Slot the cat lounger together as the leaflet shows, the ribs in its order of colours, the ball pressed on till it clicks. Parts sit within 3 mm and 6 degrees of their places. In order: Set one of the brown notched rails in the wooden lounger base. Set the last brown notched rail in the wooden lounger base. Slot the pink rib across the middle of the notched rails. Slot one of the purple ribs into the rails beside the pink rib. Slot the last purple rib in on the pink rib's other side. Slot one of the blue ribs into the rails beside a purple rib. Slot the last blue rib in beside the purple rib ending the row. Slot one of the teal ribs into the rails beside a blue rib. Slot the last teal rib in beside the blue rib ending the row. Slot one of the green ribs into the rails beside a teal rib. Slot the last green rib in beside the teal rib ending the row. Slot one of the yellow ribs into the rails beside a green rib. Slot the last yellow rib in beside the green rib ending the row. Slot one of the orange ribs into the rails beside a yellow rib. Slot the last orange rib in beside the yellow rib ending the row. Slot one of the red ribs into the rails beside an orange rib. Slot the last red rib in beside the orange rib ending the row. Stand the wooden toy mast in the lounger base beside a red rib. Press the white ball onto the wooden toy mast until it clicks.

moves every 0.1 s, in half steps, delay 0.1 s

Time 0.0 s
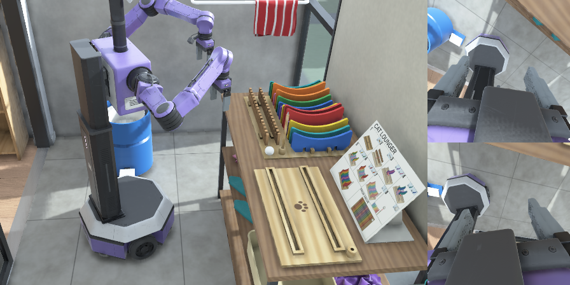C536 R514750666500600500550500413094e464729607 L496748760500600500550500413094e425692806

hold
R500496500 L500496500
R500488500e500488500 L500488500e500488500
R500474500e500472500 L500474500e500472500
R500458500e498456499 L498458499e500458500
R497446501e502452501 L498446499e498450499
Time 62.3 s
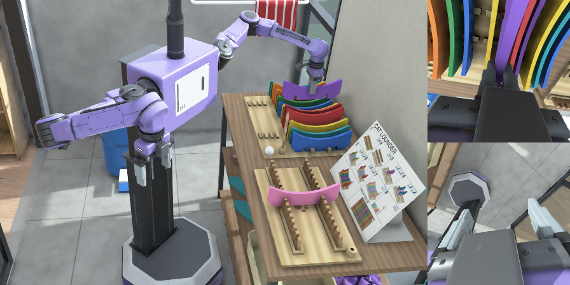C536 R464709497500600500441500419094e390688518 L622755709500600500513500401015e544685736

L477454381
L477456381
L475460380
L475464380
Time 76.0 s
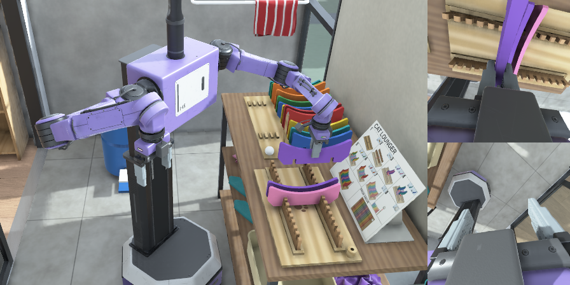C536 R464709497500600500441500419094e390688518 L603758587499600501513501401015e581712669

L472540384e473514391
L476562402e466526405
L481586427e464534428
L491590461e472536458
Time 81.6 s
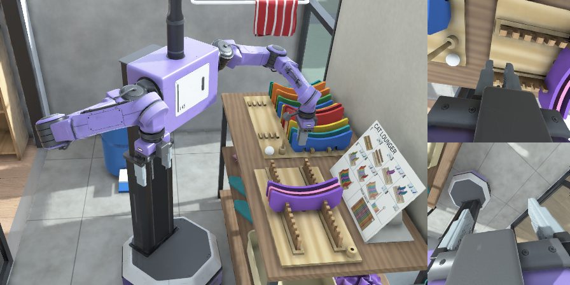C536 R464709497500600500441500419094e390689518 L599769629501600502511501401020e573711705

L505494634
L503494633
L504494631
L504494631
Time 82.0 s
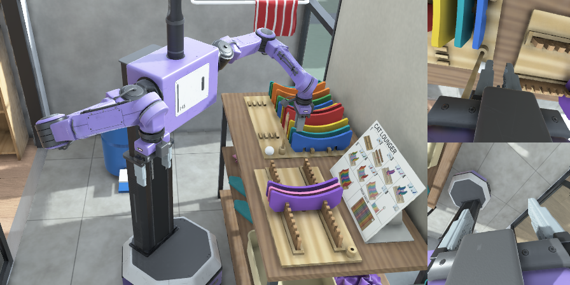C536 R464709498500600500441500419094e390689518 L600768653500600501511501401020e562699723

L504494631e424426551
L504494631500500500500
L504494631
L504496631
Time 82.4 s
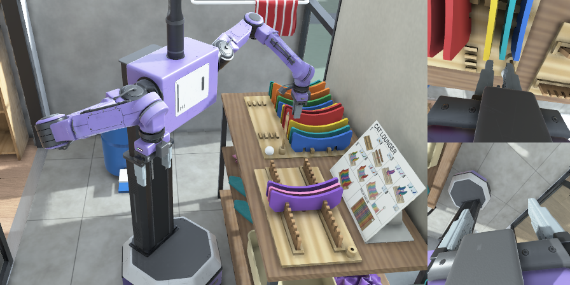C536 R464709497500600500441500419094e390689518 L601767677500600501511501401020e548686734

L504500631
L504506631
L505512629
L503524628
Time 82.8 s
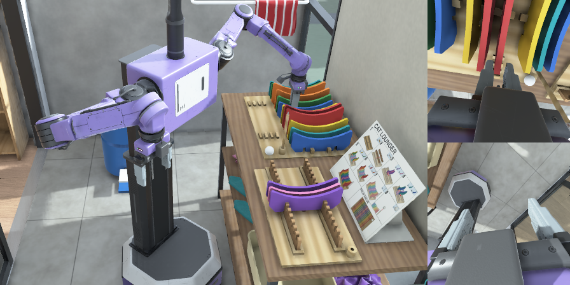C536 R464709497500600500441500419094e390689518 L602767701500600500511500401020e536678738

L503534627500500500500
L503544622
L503548605
L503546580
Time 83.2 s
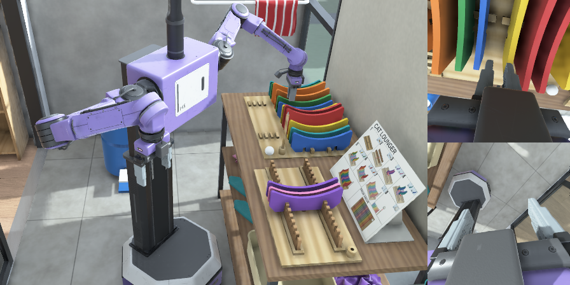C536 R464709497500600500441500419094e390689518 L602774724500600500512500401020e531678740

L501536549
L500520523
hold
hold
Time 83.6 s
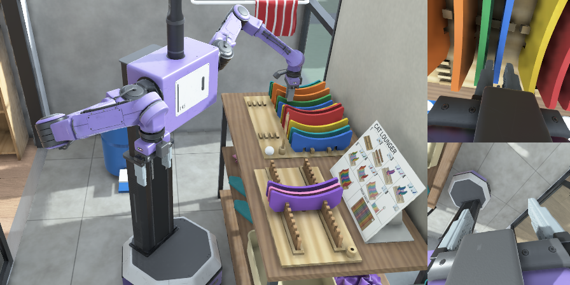C536 R464709498500600500441500419094e390689518 L603780733500600500511500401020e532680740

hold
hold
L509506499500498500500
L520514499
L534524500
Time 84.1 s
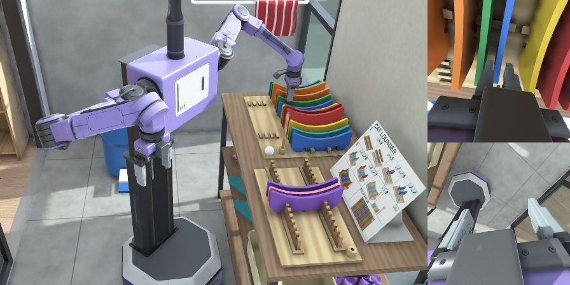C536 R464709497500600500441500419094e390689518 L603780732500600500512500401020e532680740

L548534502
L566546507
L575556510
L575558510501500498500
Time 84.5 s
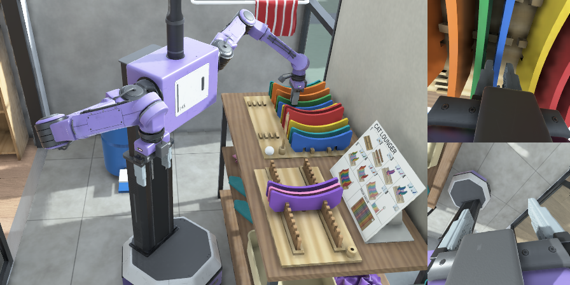C536 R464709497500600500441500419094e390689518 L611785733500600500512500401020e540686738

L565554508
L547548506
L532538505
L516524502
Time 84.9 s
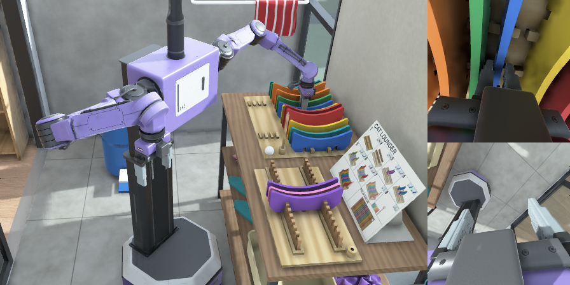C536 R464709497500600500441500419094e390689518 L623796734500600500512500401020e552695732

hold
hold
hold
hold
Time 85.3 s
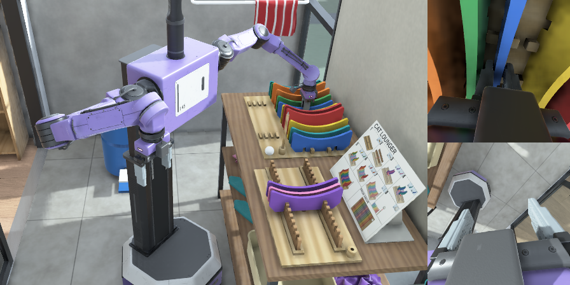C536 R464709497500600500441500419094e390689518 L625799735500600500512500401020e555697730

L500500500500500500487
hold
hold
hold
L502498501
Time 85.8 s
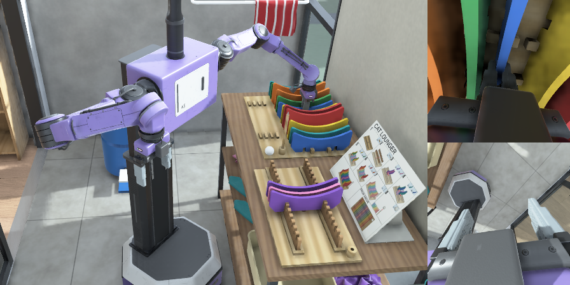C536 R464709497500600500441500419094e390689518 L625798735501600500512500401011e555697730

L500474500
L500444500
L498406499
L498382495
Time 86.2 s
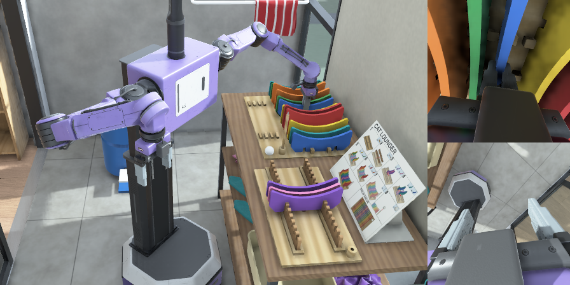C536 R464709498500600500441500419094e390689518 L625793735501600500512500401011e553696731

L494374475
L490382452e464468519
L485396429e472470513
L483408411
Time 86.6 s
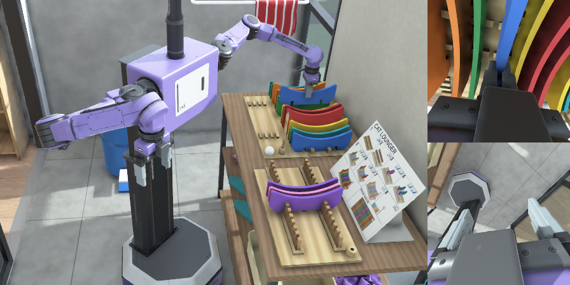C536 R464709498500600500441500419094e390689518 L624771729501600500512500401011e545690736

L481416398
L477424392
L475434385
L477442381
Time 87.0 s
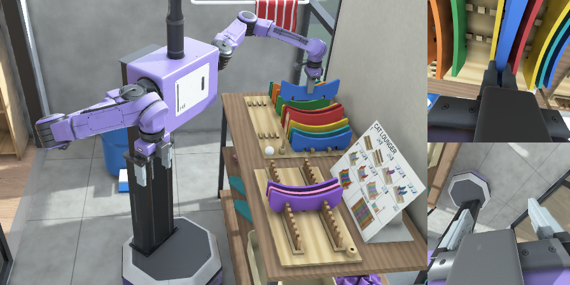C536 R464709497500600500441500419094e390689518 L620756711501600501512501401011e541686737

L476450379
L476452377
L476454377
L474454376
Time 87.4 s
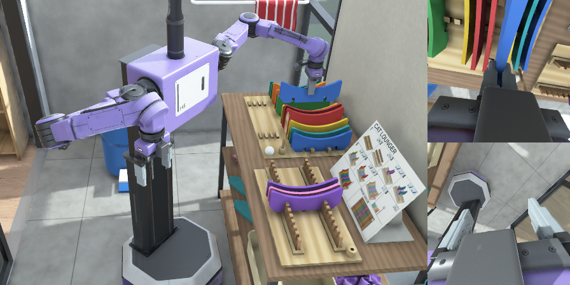C536 R464709497500600500441500419094e390689518 L616746689501600501512500401011e545686736

L474464376
L473474374
L474492372
L474506370
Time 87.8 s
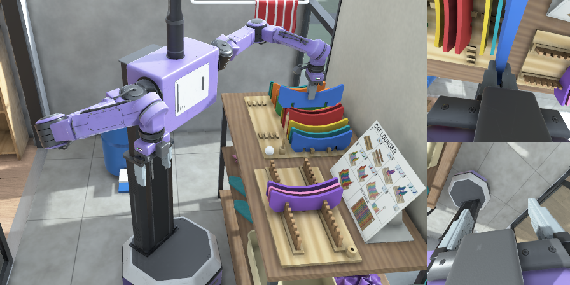C536 R464709497500600500441500419094e390689518 L611740667501600501512501401011e554691730

L476524372
L476536377
L475550380
L475558385e549548424
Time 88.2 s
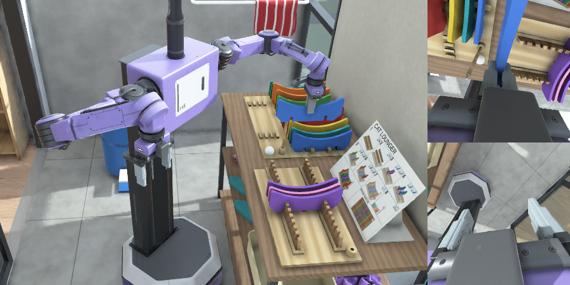C536 R464709497500600500441500419094e390689518 L607745644500600501512501401011e566698719

L477564387
L477566387
L477566387
L477566387e527548408
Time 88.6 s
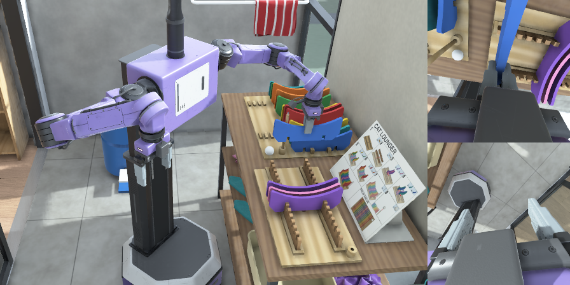C536 R464709498500600500441500419094e390688519 L602756623500600501512501401011e575707704

L478564388e520548403
L479564386e512548400
L478564388e507542398
L477564392e498540399
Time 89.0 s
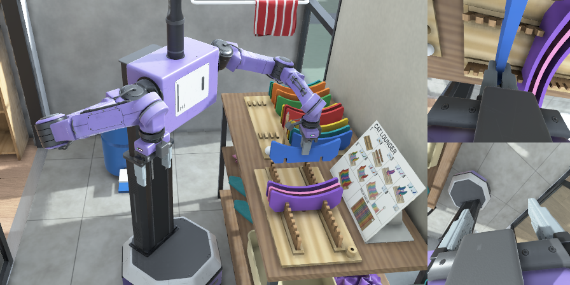C536 R464709497500600500441500419094e390689518 L598768602500600501512501401011e579715686

L480556408e494530415
L485544429e490526433
L493526459e493516459
hold
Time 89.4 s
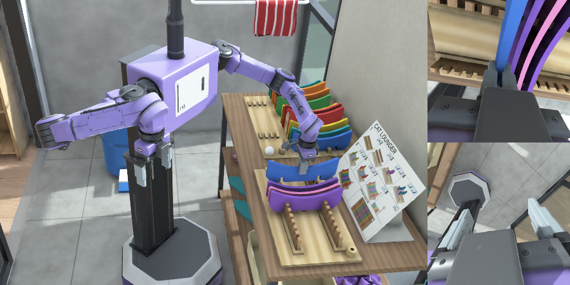C536 R464710497500600500441500419094e390689518 L595777586500600501512501401011e579721669

L503502499
hold
hold
hold
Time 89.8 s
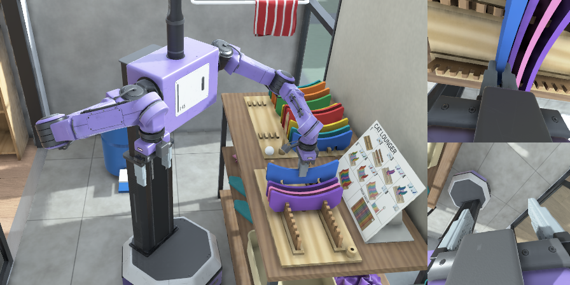C536 R464709498500600500441500419094e390689518 L595778585501600500512500401011e578722667

hold
L501508503
L501516503
L501526503
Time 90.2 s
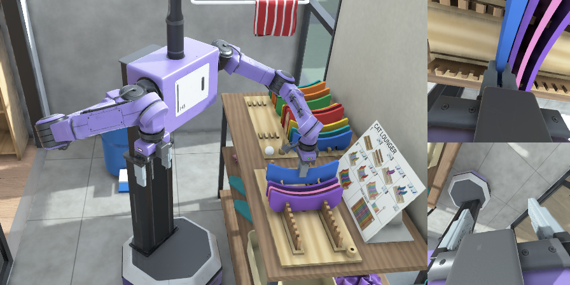C536 R464709497500600500441500419094e390689518 L595779585501600500512500401011e578722667

L501532503
L501534504
L499532504
L499528502
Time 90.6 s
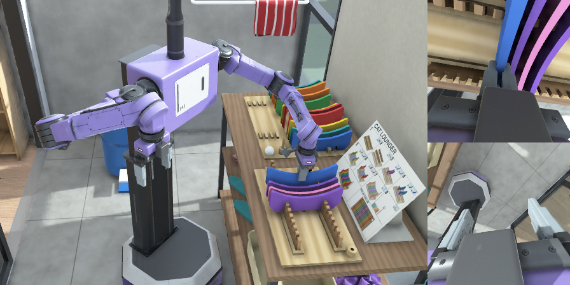C536 R464709497500600500441500419094e390689518 L595784585501600500512500401011e577724667

L500522500
L501514498
L501510496e494510494
L501506498
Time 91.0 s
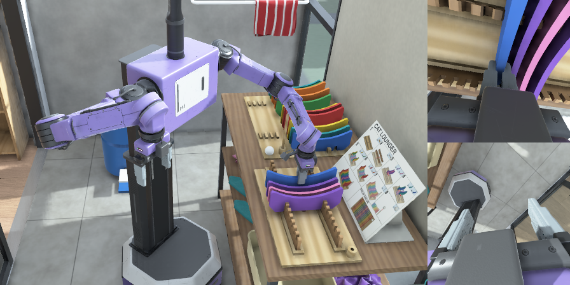C536 R464709497500600500441500419094e390689518 L595787585501600500512500401011e577725667

L499506502
L501506504
L501506504
L501508503
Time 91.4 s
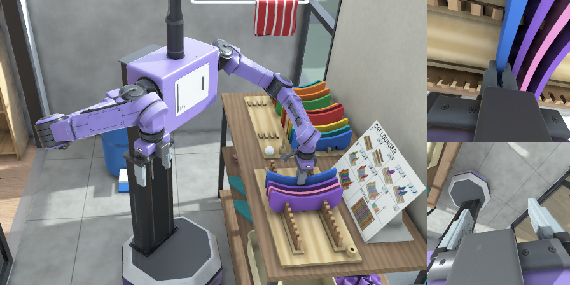C536 R464710497500600500441500419094e390688518 L595788585500600500512500401011e576726667

L500512500
L500518500
L500524500
L502526501
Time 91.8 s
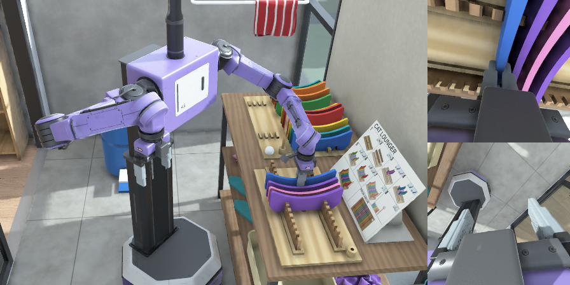C536 R464709497500600500441500419094e390688518 L595790585501600500512500401011e576727667

L502524501
hold
L500506500
hold
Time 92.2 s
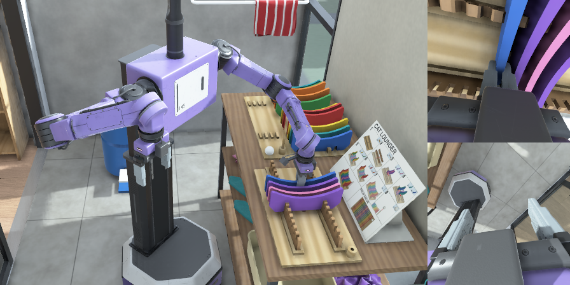C536 R463709498500600500441500419094e390688518 L595793585501600500512500401011e575728666

hold
hold
hold
L500506500500500500510
L500506500500500500509
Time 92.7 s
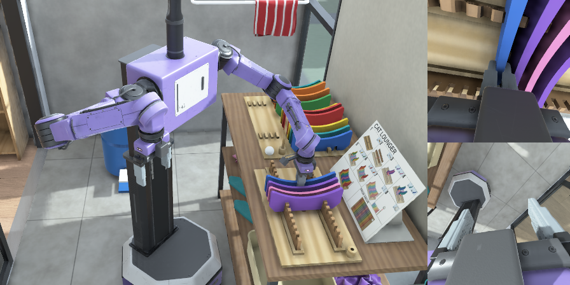C536 R463709498500600500441500419094e390688518 L595793585501600500512500401011e575728666

hold
hold
L500484500
L500460500e507490505
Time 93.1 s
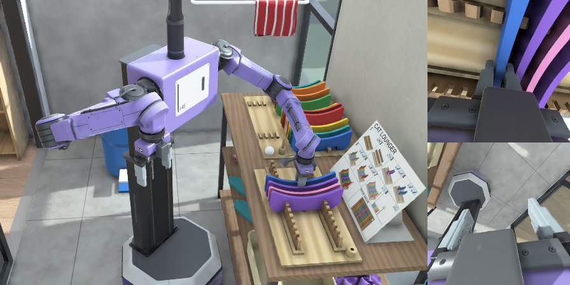C536 R464709497500600500441500419094e390689518 L595794585500600500512500401020e575728666

L501430503e512478508
L501406504e517464511
L505402523e518460526
L510420555e515464554
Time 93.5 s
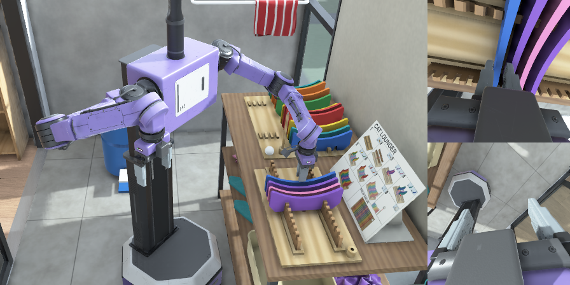C536 R464709497500600500441500419094e390689518 L595781586501600500512500401020e577724668

L518452587e507474581
L523482608e498480599
L523502619e489486607
L524512621e481484606
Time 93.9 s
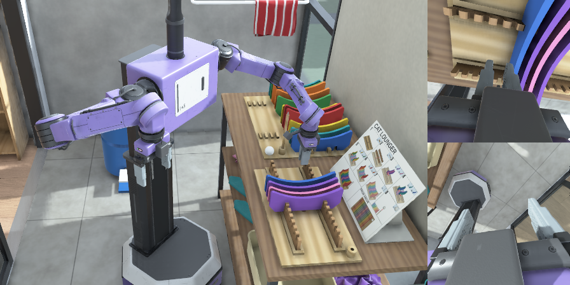C536 R464709497500600500441500419094e390689518 L598773601501600500512499401020e579719680

L525512620e476480604
L525512620e471474598
L523512619e466470594
L523512621
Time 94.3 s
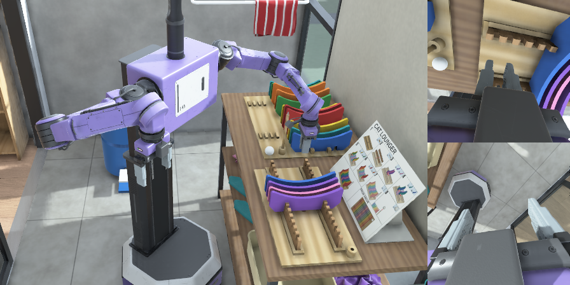C536 R464710497500600500441500419094e390689518 L603775623501600500512500401020e575715700

L524512621
L525512620
L524512617
L522512616
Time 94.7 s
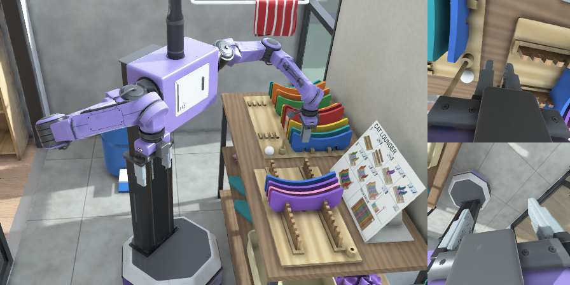C536 R464709498500600500441500419094e390689518 L607777644501600500512500401020e568708715

L522508606499500502500
L518508587
L511504557
L506504530
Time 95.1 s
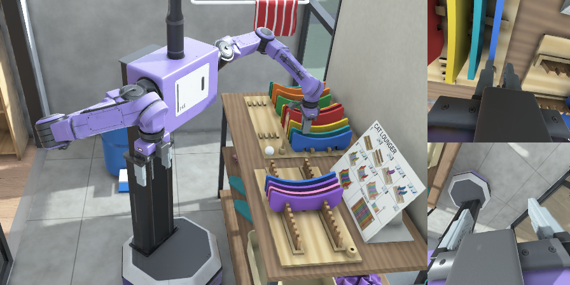C536 R464709498500600500441500419094e390689518 L611779663500600499512499401020e561699725

hold
hold
hold
hold
L521498501
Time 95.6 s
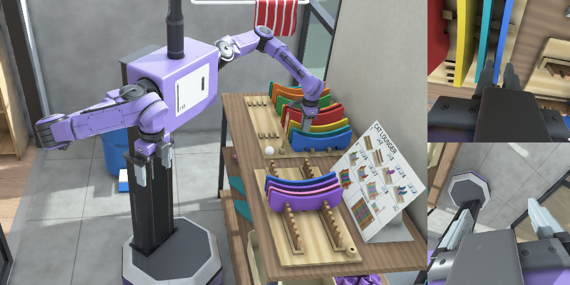C536 R464709497500600500441500419094e390689518 L611779665500600499512499401020e559698726

L541500504
L561500507
L568502507503500499500
L572504507
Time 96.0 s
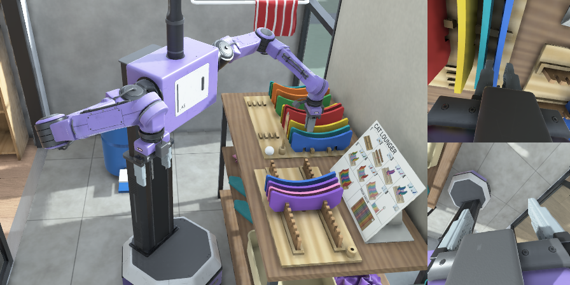C536 R464709497500600500441500419094e390689518 L617779666500600499512500401020e562700724

L566512507e525536466
L549540505
L530568504
L516580502
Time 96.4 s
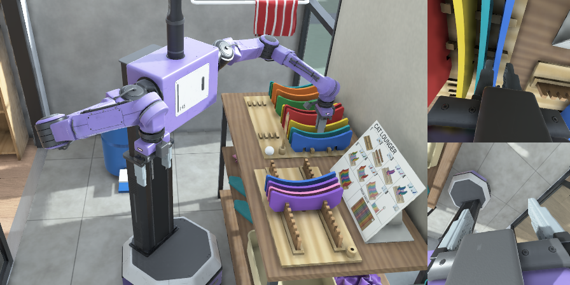C536 R464709497500600500441500419094e390689518 L629781667500600501512501401020e566706718

L510578501
L510564501
L512548502
L510526501
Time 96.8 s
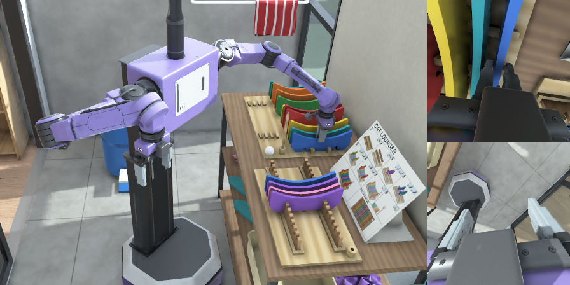C536 R464709497500600500441500419094e390689518 L632795667500600501512501401020e568712713

L504512501
hold
hold
hold
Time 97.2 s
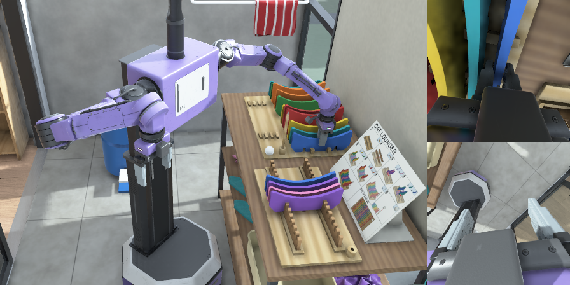C536 R464709497500600500441500419094e390689518 L633799667500600501512501401020e569713712

L500500500500500500487
hold
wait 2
L500494500
L500472500
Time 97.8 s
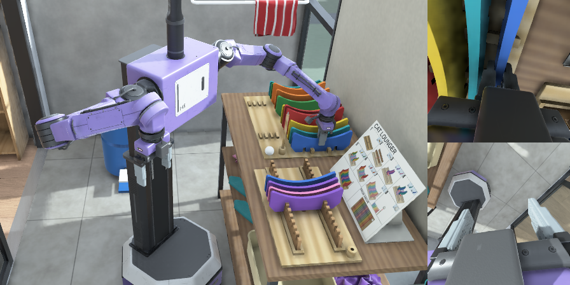C536 R464709497500600500441500419094e390689518 L633799667500600501512501401015e569713712

L500442500e495482515
L499408497e492472523
L496386492
L491382471
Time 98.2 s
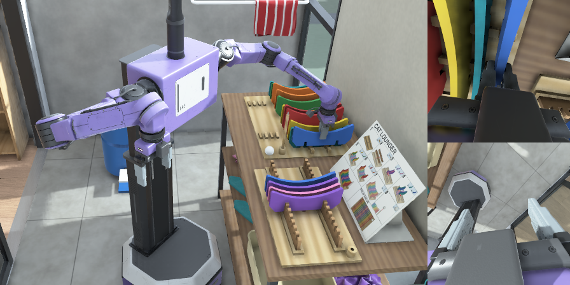C536 R464709497500600500441500419094e390689518 L633788667501600501512501401015e568710714

L484392445
L475412417
L469430397
L465444385e527516454
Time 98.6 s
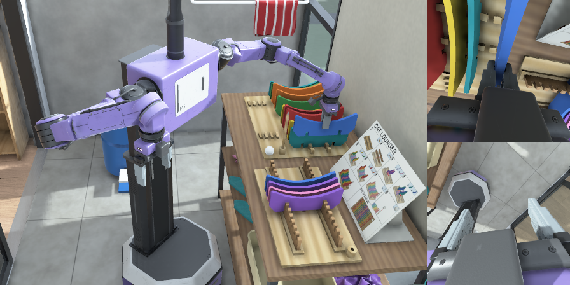C536 R464709498500600500441500419094e390689518 L630769657501600501512501401015e568706715

L462454382e531520443
L462466380e531520437
L463474378e532518429
L462482376e531518420
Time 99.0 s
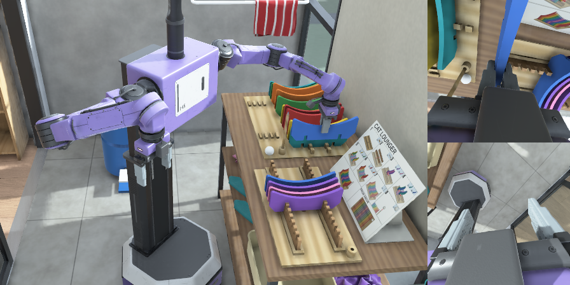C536 R464709497500600500441500419094e390689518 L623761635500600501512501401015e574708705

L462488376
L460492375
L460496375e519512405
L460498375e514510401
